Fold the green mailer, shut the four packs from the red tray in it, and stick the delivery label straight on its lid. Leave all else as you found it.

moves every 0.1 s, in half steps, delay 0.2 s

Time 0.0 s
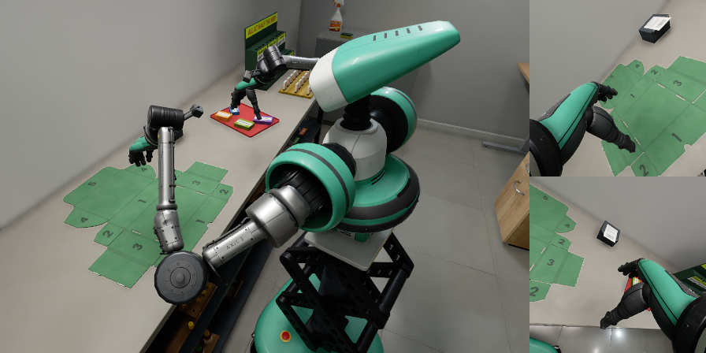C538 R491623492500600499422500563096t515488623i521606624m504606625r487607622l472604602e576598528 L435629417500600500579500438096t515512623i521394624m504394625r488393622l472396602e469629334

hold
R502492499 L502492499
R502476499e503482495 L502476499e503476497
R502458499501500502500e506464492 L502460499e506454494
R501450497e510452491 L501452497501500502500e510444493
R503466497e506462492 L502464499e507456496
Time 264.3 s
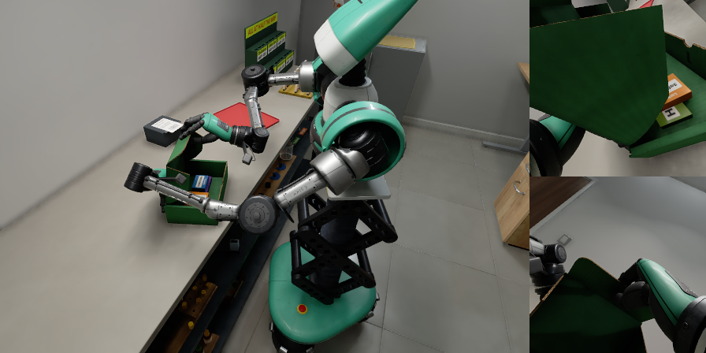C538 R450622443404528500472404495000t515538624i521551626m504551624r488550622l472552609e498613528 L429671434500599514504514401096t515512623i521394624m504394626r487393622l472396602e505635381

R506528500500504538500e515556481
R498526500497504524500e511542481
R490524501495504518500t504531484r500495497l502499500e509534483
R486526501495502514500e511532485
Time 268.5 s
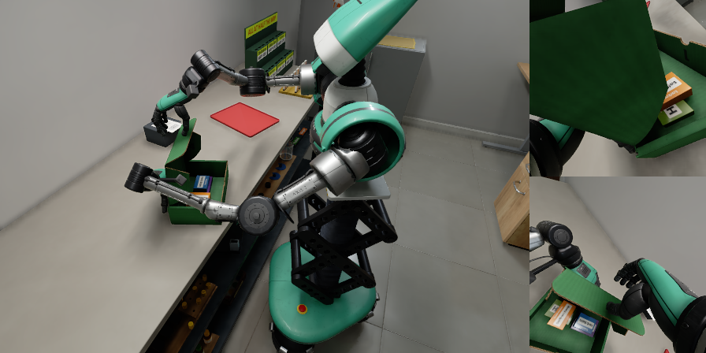C538 R443618445497600500400497500045t515517624i521577626m504577625r487577621l472579609e496607520 L430671434500599514501514401096t515512622i521394624m504394626r487393622l472396602e505634380

R544528499500500502500e504494528
R554540499500500502500t501498501e506508526
R560550501500500504500
R556556501500500504500
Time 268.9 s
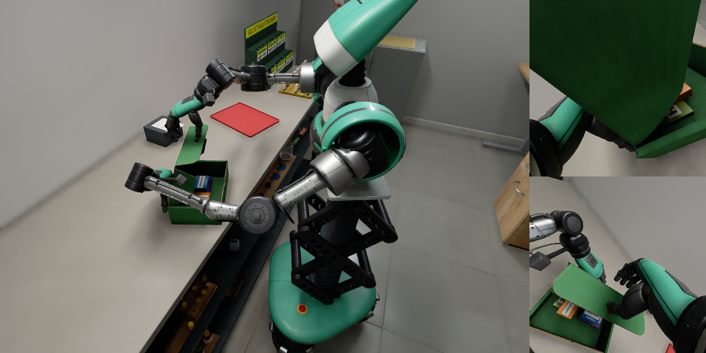C538 R452624445495600500400495500044t515518624i521577626m504577625r487577621l472579609e497607526 L430671434500599514501514401096t515512623i521394624m504394626r487393622l472396602e505634380

R544556499500500506500t500498500
R528552498501500510500t500498500
R518544499501500510500
R510528499500500506500 L500500500
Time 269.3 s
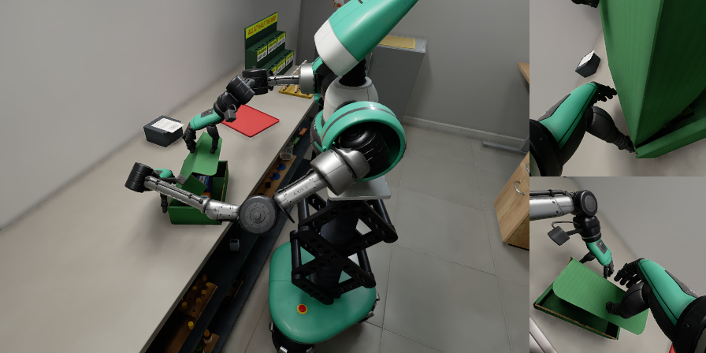C538 R463635445490600499400490500046t515516625i521577626m504577625r487577621l472579609e499613529 L430671434500599514501514401096t515512623i521394624m504394626r487393622l472396602e505634380

hold
R498502500500500502500t501502500
hold
Rt501503499
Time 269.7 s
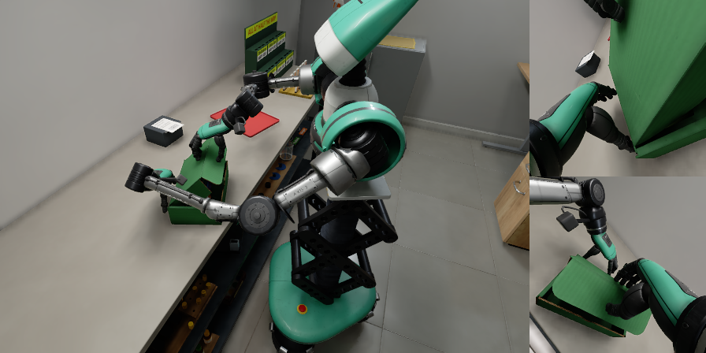C538 R464640445486599499401486500048t515514625i521577626m504577625r487577621l472579609e499615530 L430671434500599514501514401096t515512623i521394624m504394626r487393622l472396602e505634380

R498502500
R496512500500500506500
R496520500501500512500t500502500
R494526500501500514500
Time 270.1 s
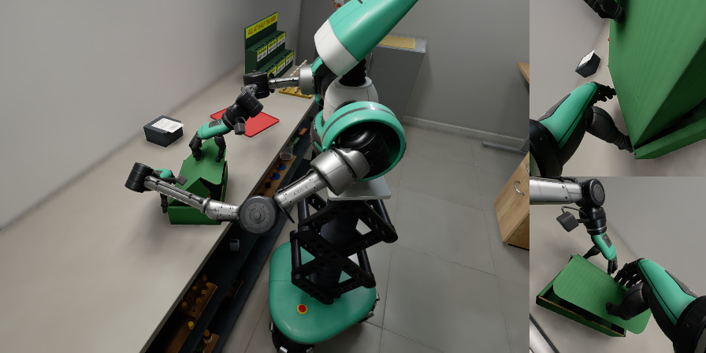C538 R464640445485599499401485500046t515516624i521577626m504577625r487577621l472579609e499615530 L430671434500599514501514401096t515512623i521394624m504394626r487393622l472396602e505634380

R492524500501500516500 Li501501500
R494524500501500516500t500503500e502502508
R500522502501500516500t500504500
R500520502499500516500
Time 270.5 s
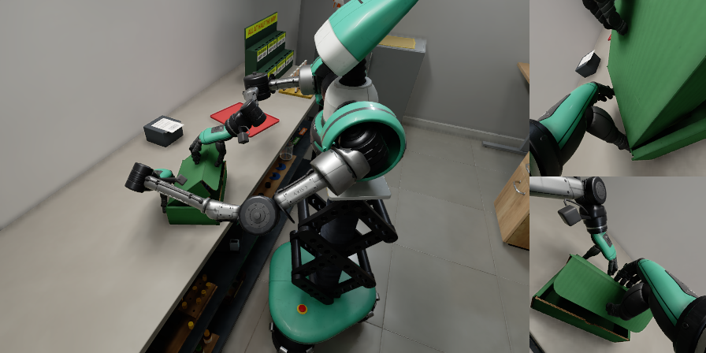C538 R463645445475597500403475499047t515515624i521577626m504577625r487577621l472579609e500617531 L430671434500599514501514401096t515512623i520395624m504394626r487393622l472396602e505634380

R500518500499500514500t500505500 Li502499500
R498512500501500510500
Li502499500
hold
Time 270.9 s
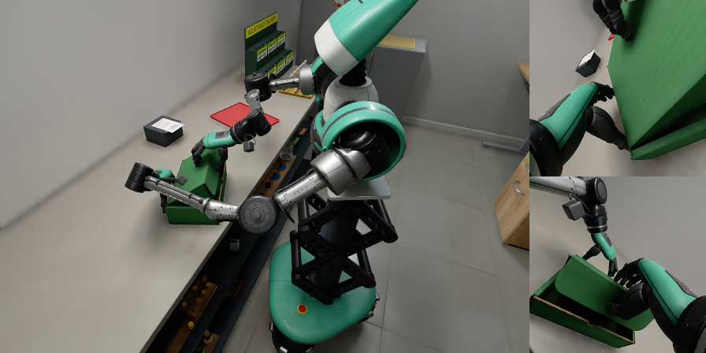C538 R463648445467594499406467499046t515516624i521577626m504577625r487577621l472579609e500618532 L430671434500599514502514401096t515512623i520395624m504394626r487393622l472396602e505634380

Rt501505501
hold
Li502499499
Li503499499
